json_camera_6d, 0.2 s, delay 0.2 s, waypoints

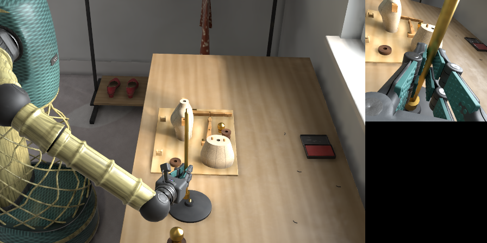R 8 165 1587, 38 -31 87, 92 23 -32, 11. Base. Camera 1220, 1 -81 -58
{"arm": {"position": [0.008, 0.165, 1.587], "rotation": [0.102, -0.923, -0.371, 0.921, 0.228, -0.315], "gripper": 0.011}, "base": [0.000, 0.000, 0.000]}

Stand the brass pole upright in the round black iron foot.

{"arm": {"position": [0.018, 0.166, 1.589], "rotation": [0.102, -0.924, -0.370, 0.921, 0.228, -0.317], "gripper": 0.000}, "base": [0.000, 0.000, 0.000]}
